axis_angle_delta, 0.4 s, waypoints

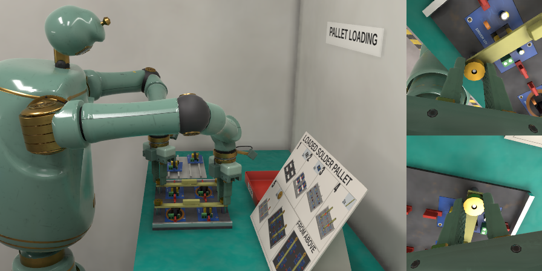R 533 -31 54, 0 0 -100, 33 -94 0, 23. L 356 147 54, 0 0 -100, 60 -80 0, 24. Base. Camera 262 -1253 611, 16 95 -28, 99 -16 1

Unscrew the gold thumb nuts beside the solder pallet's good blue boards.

right position: 0.0 -0.1 -0.1; rotation: 0.00 0.01 -1.00 23.6; gripper: 3.4
left position: 0.0 -0.1 0.0; rotation: 0.00 0.00 -1.00 23.8; gripper: 3.4
base: 0.0 0.0 0.0
